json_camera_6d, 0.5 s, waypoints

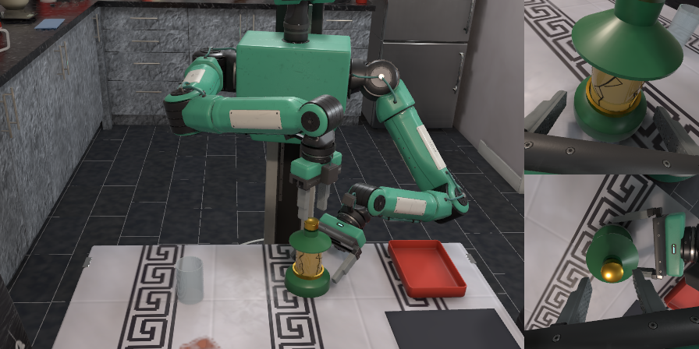R 107 72 1177, -3 90 44, 70 -30 65, 52. L 121 206 1266, -62 70 -35, -72 -33 62, 110. Base. Camera 779, 2 -90 -44
{"right": {"position": [0.107, 0.072, 1.177], "rotation": [-0.717, -0.330, 0.613, 0.696, -0.297, 0.654], "gripper": 0.052}, "left": {"position": [0.121, 0.206, 1.266], "rotation": [-0.321, -0.630, -0.707, -0.716, -0.327, 0.617], "gripper": 0.110}, "base": [0.000, 0.000, 0.000]}

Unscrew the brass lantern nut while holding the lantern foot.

{"right": {"position": [0.107, 0.083, 1.184], "rotation": [0.218, -0.427, 0.877, 0.975, 0.122, -0.183], "gripper": 0.052}, "left": {"position": [0.103, 0.228, 1.256], "rotation": [-0.317, -0.628, -0.710, -0.722, -0.326, 0.611], "gripper": 0.110}, "base": [0.000, 0.000, 0.001]}
